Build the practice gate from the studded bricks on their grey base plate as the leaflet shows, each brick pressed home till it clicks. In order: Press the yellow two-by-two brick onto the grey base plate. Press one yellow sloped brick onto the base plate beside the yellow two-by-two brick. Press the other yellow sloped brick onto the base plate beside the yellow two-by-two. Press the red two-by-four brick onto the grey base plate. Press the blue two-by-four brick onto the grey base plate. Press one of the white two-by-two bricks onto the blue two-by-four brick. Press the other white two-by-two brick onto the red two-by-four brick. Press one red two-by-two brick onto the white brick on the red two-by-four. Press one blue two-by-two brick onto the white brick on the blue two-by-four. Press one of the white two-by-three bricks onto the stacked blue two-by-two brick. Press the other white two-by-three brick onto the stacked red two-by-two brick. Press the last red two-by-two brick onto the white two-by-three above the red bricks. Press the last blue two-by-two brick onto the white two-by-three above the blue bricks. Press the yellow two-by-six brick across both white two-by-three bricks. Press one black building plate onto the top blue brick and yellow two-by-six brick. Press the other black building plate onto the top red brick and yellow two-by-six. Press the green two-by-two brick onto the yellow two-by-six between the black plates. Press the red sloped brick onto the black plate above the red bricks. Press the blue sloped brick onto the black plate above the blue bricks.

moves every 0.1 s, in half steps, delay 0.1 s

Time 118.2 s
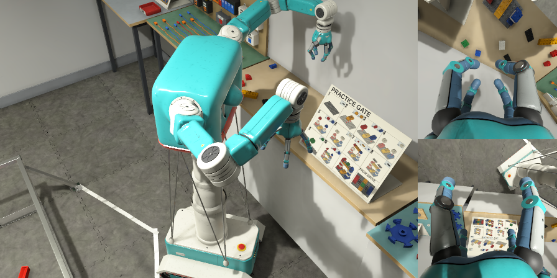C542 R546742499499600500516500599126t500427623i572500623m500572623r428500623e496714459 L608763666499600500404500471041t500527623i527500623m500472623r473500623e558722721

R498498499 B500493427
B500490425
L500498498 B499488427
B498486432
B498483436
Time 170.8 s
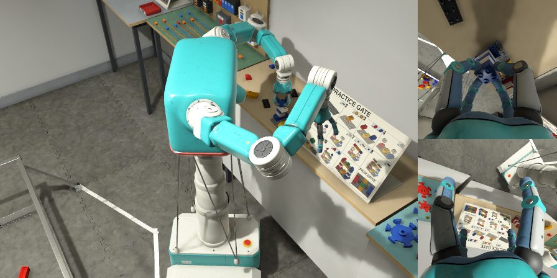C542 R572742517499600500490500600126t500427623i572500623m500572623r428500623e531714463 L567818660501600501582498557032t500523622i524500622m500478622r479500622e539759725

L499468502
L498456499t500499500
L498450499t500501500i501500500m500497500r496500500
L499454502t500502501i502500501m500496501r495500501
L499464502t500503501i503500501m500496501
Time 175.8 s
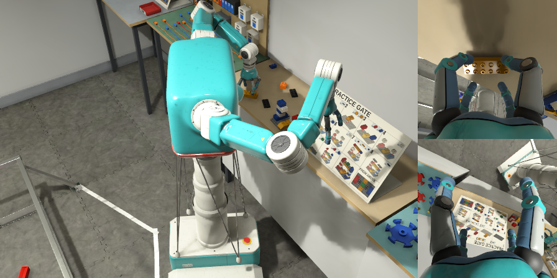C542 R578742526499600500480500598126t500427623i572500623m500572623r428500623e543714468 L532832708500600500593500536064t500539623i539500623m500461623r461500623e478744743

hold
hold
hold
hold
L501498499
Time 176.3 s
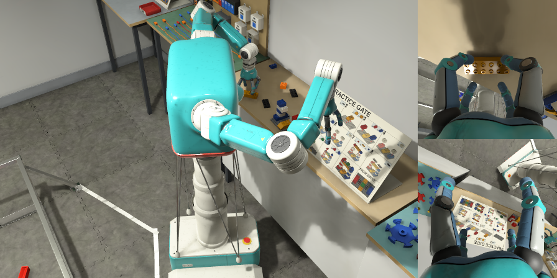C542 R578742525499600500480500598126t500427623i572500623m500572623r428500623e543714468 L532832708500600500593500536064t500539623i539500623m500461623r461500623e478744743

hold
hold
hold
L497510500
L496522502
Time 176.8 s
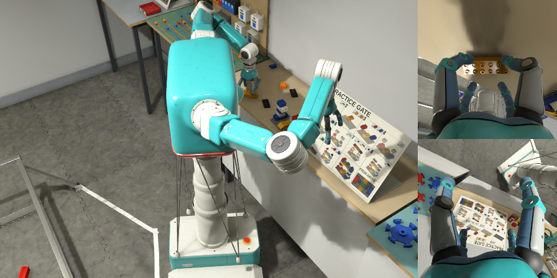C542 R578742525499600500480500598126t500427623i572500623m500572623r428500623e543714468 L532832708500600500593500537064t500539623i539500623m500461623r461500623e479744743

L497528503
L499526501
L500514500
L500504500
hold
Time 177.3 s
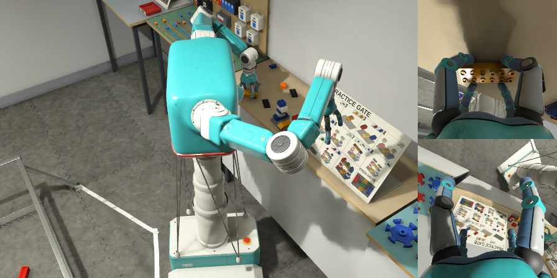C542 R578742525499600500480500598126t500427623i572500623m500572623r428500623e543714468 L532838708500600500593500536064t500539623i539500623m500461623r461500623e478750742

hold
Lt500496500i496500500m500504500r504500500
Li495500500m500505500r505500500
Lt500496500i495500500r505500500
Lt500496500i495500500m500505500r505500500
Lt500496500i495500500m500505500r505500500
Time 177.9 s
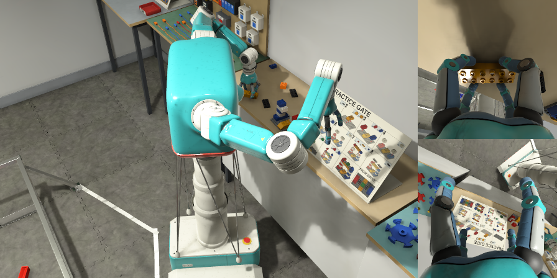C542 R578742525499600500480500598126t500427623i572500623m500572623r428500623e543714468 L532839708500600500593500537056t500535623i534500623m500465623r466500623e478750742

Lt500496500i495500500r505500500
Lt500496500i495500500m500504500r505500500
Lt500496500i495500500m500504500r505500500
Lt500497499i494500498m500506498r506500498
Lt500488496i480500492m500519493r520500492
Lt500479491i469500484m500531485r531500484
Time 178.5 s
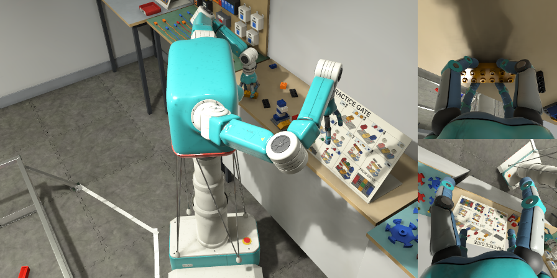C542 R578742525499600500480500598126t500427623i572500623m500572623r428500623e543714468 L532838709500600500593500537046t500530623i530500623m500470623r470500623e478750742

Lt500476488i466500481m500533482r533500481
L500494500t500477489i467500482m500532483r532500482
L500480500500502500500
L503462497500504500500t500479490
L518448484500510500500
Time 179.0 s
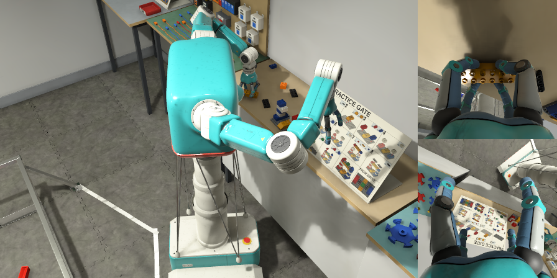C542 R578742526499600500480500598126t500427623i572500623m500572623r428500623e543714468 L532837709500600500593500536041t500528622i527500622m500473622r473500622e478749742

L534438469500516500500
L552440455500522500500
L567448445500524500500
L572454436500524500500
L572456433500524500500
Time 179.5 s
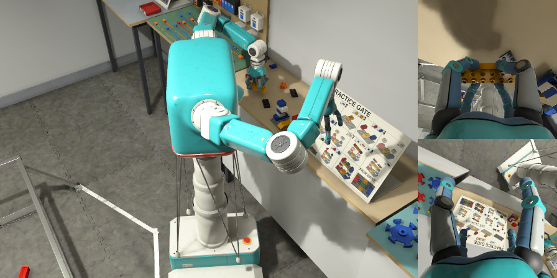C542 R578742525499600500480500598126t500427623i572500623m500572623r428500623e543714468 L543823699500600500598500521041t500528622i527500622m500473622r473500622e488751742

L568454429500524500500
L563454425500522500500
L556454418500524500500
L549456414500524500500
L540456412499524499500e596496449
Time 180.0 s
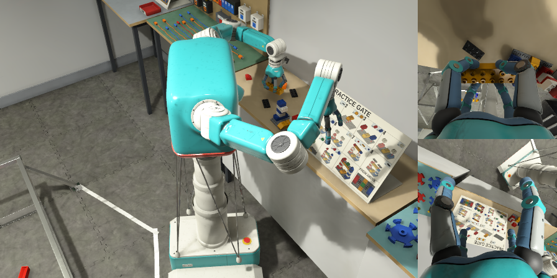C542 R578742526499600500480500598126t500427623i572500623m500572623r428500623e543714468 L561811679500600500600500499041t500528622i527500622m500473622r473500622e513763733

L534456409499524499500e594468454
L531460404500524500500e595464444
L529470404500522500500e587468438
L522502420499520499500e560488447
L516532441499518499500e533518455
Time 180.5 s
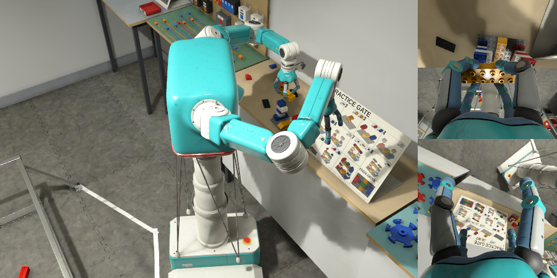C542 R578742525499600500480500598126t500427623i572500623m500572623r428500623e543714468 L571801654500600500597500476041t500528622i527500622m500473622r473500622e539758718

L509542470500514500500e513528471
L501538490500508500500e500522489
L499522499499504499500e496510499
hold
hold
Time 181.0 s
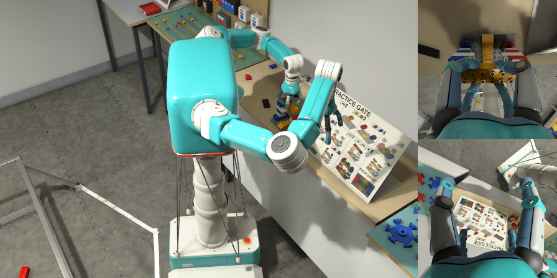C542 R578742525499600500480500598126t500427623i572500623m500572623r428500623e543714468 L574810646500600500594500466041t500528622i527500622m500473622r473500622e543762711

L497498500
hold
hold
hold
hold
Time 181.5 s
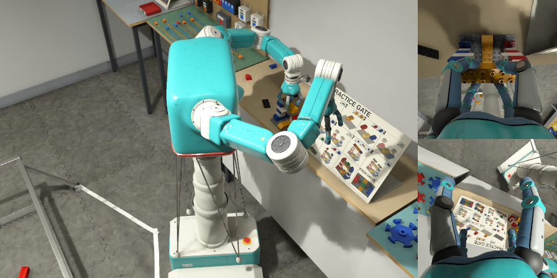C542 R578742525499600500480500598126t500427623i572500623m500572623r428500623e543714468 L574810646500600500594500466041t500528622i527500622m500473622r473500622e543762711

hold
L497504500507500504500
L497512500510500507500
L499514499507500504500
L499512499
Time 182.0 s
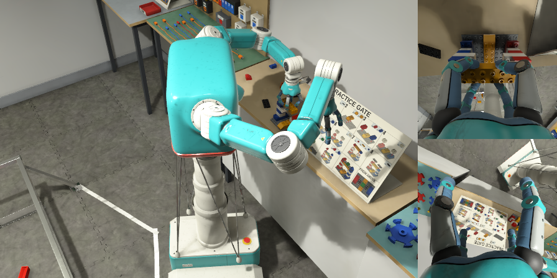C542 R578742525499600500480500598126t500427623i572500623m500572623r428500623e543714468 L574812646498600504594504466041t500528622i527500622m500473622r473500622e544762709

L500506497
L501500496
L500498497494500497500
L499500501490500496500
L497506503493500496500
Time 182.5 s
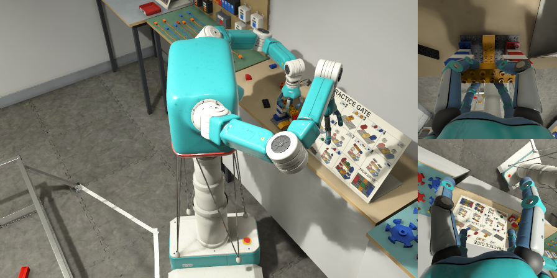C542 R578742525499600500480500598126t500427623i572500623m500572623r428500623e543714468 L574814645498600504594503466041t500528622i527500622m500473622r473500622e544763709

L496512502
L497512500
L499508501
L499506501
L497506500
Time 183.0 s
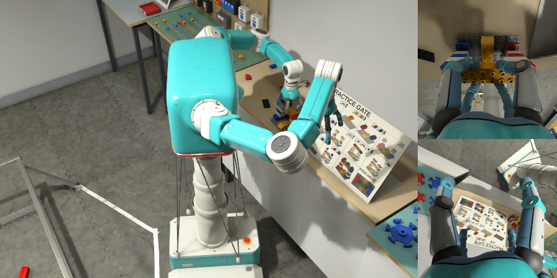C542 R578742525499600500480500598126t500427623i572500623m500572623r428500623e543714468 L574817646499600500594501466041t500528622i527500622m500473622r473500622e542765710

L499508499
L497512500
L497516500
L499518501500500503500
hold
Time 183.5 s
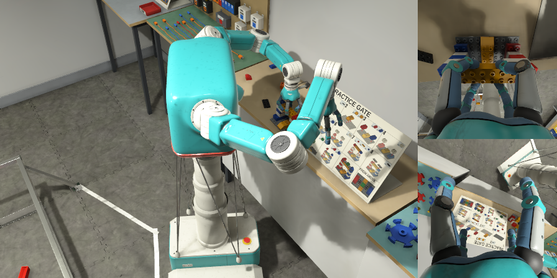C542 R578742525499600500480500598126t500427623i572500623m500572623r428500623e543714468 L574818646500600500594500465041t500528622i527500622m500473622r473500622e542766710

hold
hold
L497506500500500500500t500489496i482500493m500517493r518500493
L497500500t500500501i499500500m500501500r501500500
L497498500t500501500i501500500m500499500r499500500
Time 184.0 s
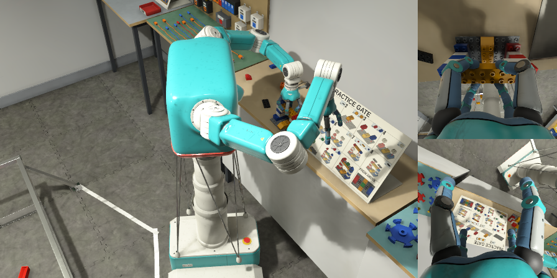C542 R578742525499600500480500598126t500427623i572500623m500572623r428500623e543714468 L574818646499600500594501465042t500528622i527500622m500472622r473500622e542766710

Lt500502500i502500500m500498500r498500500
Lt500503500i503500500m500497500r497500500
L497496500t500508500i508500500m500492500r492500500
L497482500t500509500i510500500m500490500r490500500
L497466503i507500500m500493500r493500500
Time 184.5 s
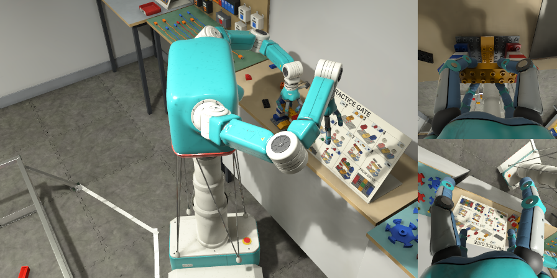C542 R578742525499600500480500598126t500427623i572500623m500572623r428500623e543714468 L574818646499600500594501465052t500533622i532500623m500468623r468500623e542766710

L488462525500506500500t500502500
L477466549500510500500t500500501m500500501
L465478571500512500500i500500501r500500501
L460490582500514500500
L458496590500514500500
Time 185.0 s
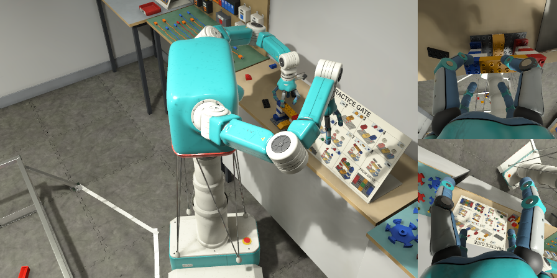C542 R578742525499600500480500598126t500427623i572500623m500572623r428500623e543714468 L569811655499600500591501460064t500539623i539500623m500461623r461500623e536760719

L458498590500514500500
L457502588500516500500
L458512584500516500500
L465536574499514499500
L473558559500514500500
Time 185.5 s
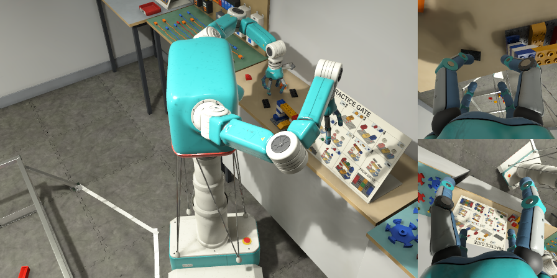C542 R578742525499600500480500598126t500427623i572500623m500572623r428500623e543714468 L558812679499600500585501447064t500539623i539500624m500462623r462500623e515749736

L480570539500514500500
L490570520501512499500
L495556509501508499500
L499538501500506500500
L497520500
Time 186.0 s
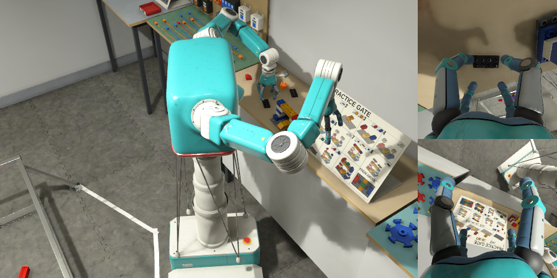C542 R578742525499600500480500598126t500427623i572500623m500572623r428500623e543714468 L554829689500600500578500438064t500539623i539500624m500462623r462500623e507752738

hold
hold
hold
hold
hold
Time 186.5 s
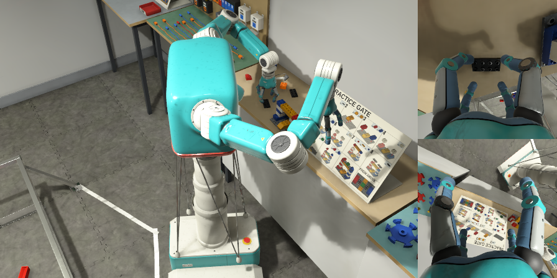C542 R578742525499600500480500598126t500427623i572500623m500572623r428500623e543714468 L553832689499600500577501436064t500539623i539500624m500462623r462500623e507754738

L501496499
hold
L500498500
hold
hold
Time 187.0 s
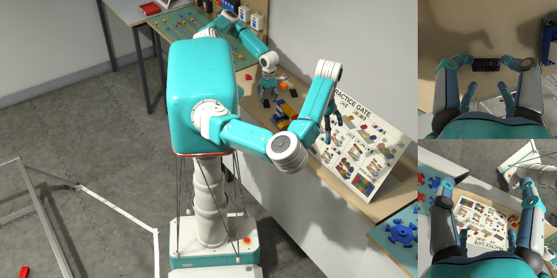C542 R578742525499600500480500598126t500427623i572500623m500572623r428500623e543714468 L554832689500600500577501437064t500539623i539500624m500462623r462500623e507754738

L494514503
L493528505
L494536503
L497534503
L499520501
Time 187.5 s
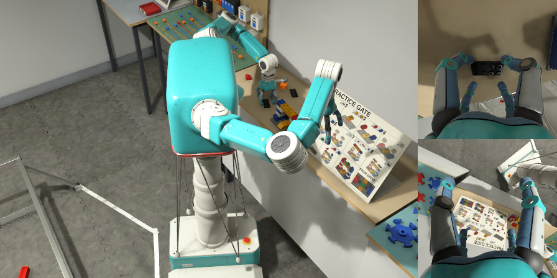C542 R578742525499600500480500598126t500427623i572500623m500572623r428500623e543714468 L553837690499600500577501437064t500539623i539500624m500462623r462500623e506757737

hold
L499498499
hold
hold
Li500500499
Lt500495500i494500500m500506500r505500500
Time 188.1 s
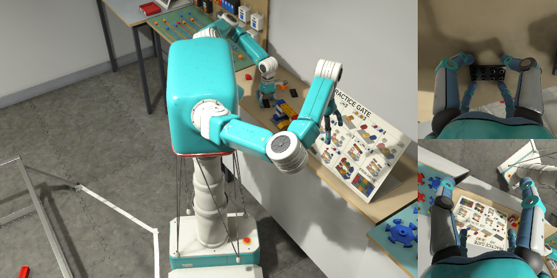C542 R578742525499600500480500598126t500427623i572500623m500572623r428500623e543714468 L553840690500600500577501437064t500539623i539500624m500462623r462500623e506758737

hold
Lt500495500i495500500m500506500r506500500
Lt500494500i495500500m500506500r506500500
Lt500494500i494500500m500506500r506500500
Lt500494500m500506500r506500500
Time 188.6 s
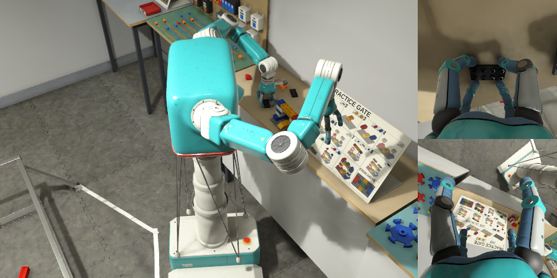C542 R578742525499600500480500598126t500427623i572500623m500572623r428500623e543714468 L553840690500600500577501436049t500531623i532500623m500469624r469500624e506759737

Lt500497500i494500500m500506500r506500500
Lt500494498i492500497m500509497r509500497
Lt500485493i478500491m500522490r522500490
Lt500476489i468500483m500532482r532500482
L499490501t500481491i471500485m500529484r528500485
L499474501499498499500t500480491i470500484m500530483r529500484
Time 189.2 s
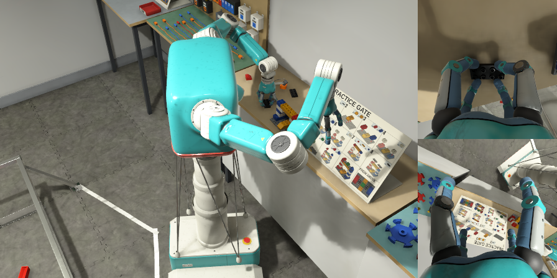C542 R578742525499600500480500598126t500427623i572500623m500572623r428500623e543714468 L553840690500600500577501436038t500526622i528500623m500474623r474500623e506758737

L503450497499494499500t500480490i469500483m500531482r530500483
L502430491500490500500t500479489i468500482m500532481r531500482
L508416480500486500500t500478489i467500481r532500481
L514408467500484500500
L525414449500482500500
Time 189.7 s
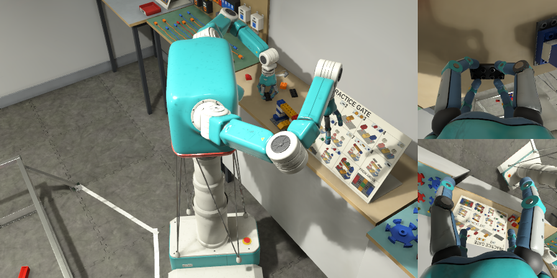C542 R578742525499600500480500598126t500427623i572500623m500572623r428500623e543714468 L554825688500600500582500442038t500526622i528500623m500474623r474500623e507751739

L533428432501482501500e568506473
L539442419501484501500
L542450413500482500500
L539466416500482500500
L534490425500486500500
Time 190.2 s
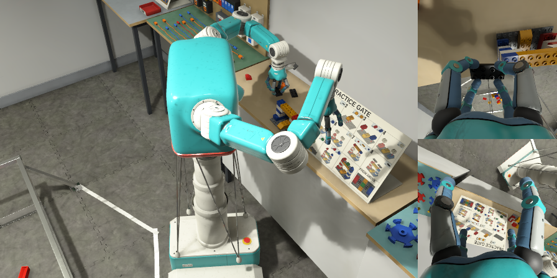C542 R578742525499600500480500598126t500427623i572500623m500572623r428500623e543714468 L563807669500600500590500457038t500525622i528500623m500474623r474500623e525753730

L525512444500488500500
L513528471499492499500
L502528491499496499500
hold
hold
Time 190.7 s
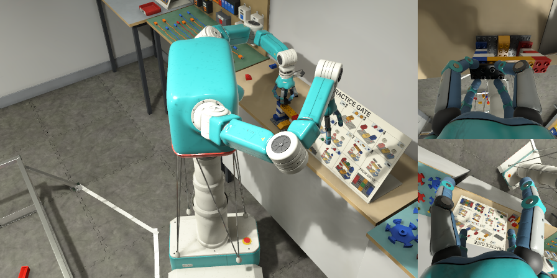C542 R578742525499600500480500598126t500427623i572500623m500572623r428500623e543714468 L569811657500600500594500466038t500525622i528500623m500474623r474500623e535760720

hold
L499502501
L499506501
L497506500501498501500
L496504499
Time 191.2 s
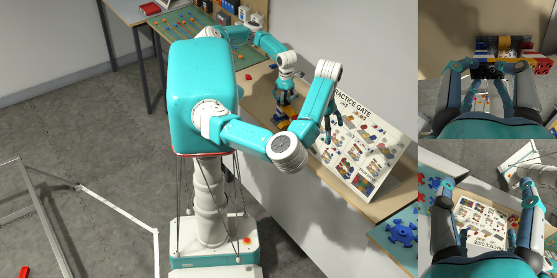C542 R578742525499600500480500598126t500427623i572500623m500572623r428500623e543714468 L569812657500600500594500466038t500525622i528500623m500474623r474500623e535760721

L494502497500500500500
L494504497
L497510500
L500518500
L500526500
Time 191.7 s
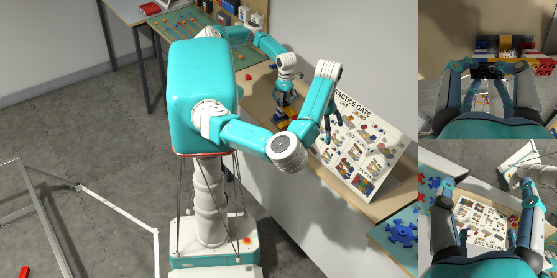C542 R578742525499600500480500598126t500427623i572500623m500572623r428500623e543714468 L568813657500600500594500466038t500525622i528500623m500474623r474500623e535761720

L499528501
L499524501
L499526501500500503500
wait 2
L497512500t500481491i470500485m500529484r529500485
L497500500500500500500t500493497i484500494m500515494r515500494
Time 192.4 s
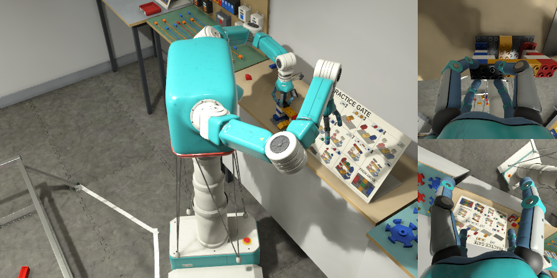C542 R578742525499600500480500598126t500427623i572500623m500572623r428500623e543714468 L568814657501600500594500466038t500525622i528500623m500474623r474500622e534762720

L497496500t500506501i502500500m500496500r496500500
Lt500512501i509500500m500489500r489500500
Lt500513501i511500500m500487500r487500500
L500494500r490500501
L500480500t500503500i504500500m500496500r496500500
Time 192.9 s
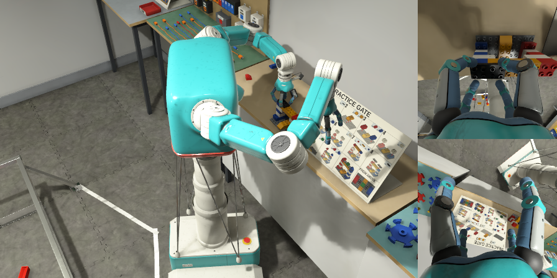C542 R578742525499600500480500598126t500427623i572500623m500572623r428500623e543714468 L568814657501600500594500466055t500535623i534500623m500466623r466500623e534762720

L499466504500496500500t500499500
L501464525500480500500t500499500i499500500
L508470551500462500500
L512490576500450500500
L514512591500444500500
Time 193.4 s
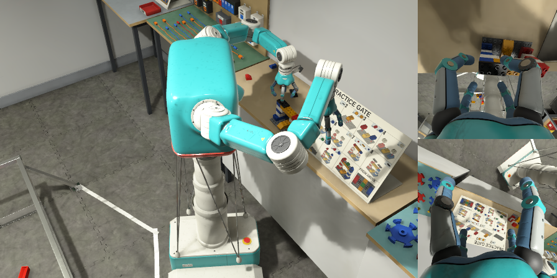C542 R578742525499600500480500598126t500427623i572500623m500572623r428500623e543714468 L569807662500600500598500481062t500537623i538500623m500462623r462500623e532757724

L514522597500440500500
L514526597500440500500
L515526596500440500500
L515526596500440500500
L515526596500440500500
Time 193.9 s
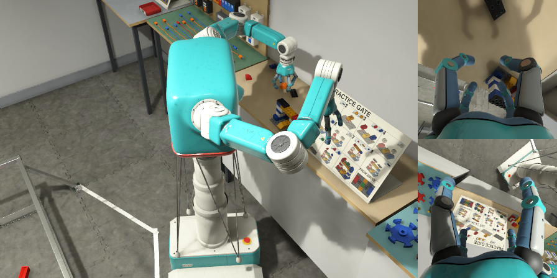C542 R578742525499600500480500598126t500427623i572500623m500572623r428500623e543714468 L573813688500600500593500536062t500537623i537500623m500462623r462500623e518754734

L515526596500440500500
L513528596500440500500
L514532591501440499500
L510540577501446499500
L508544559500454500500
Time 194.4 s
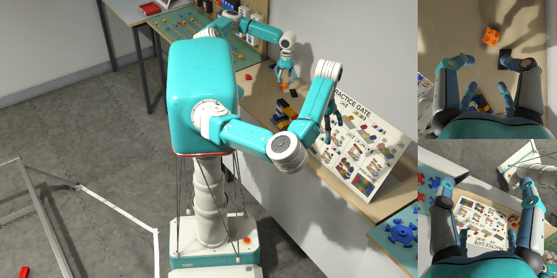C542 R578742525499600500480500598126t500427623i572500623m500572623r428500623e543714468 L578821714500600500559500581062t500537623i537500623m500462623r462500623e510754737

L506542535500464500500
L502534515501476501500
L499518504501488499500
L499504501501496499500
hold
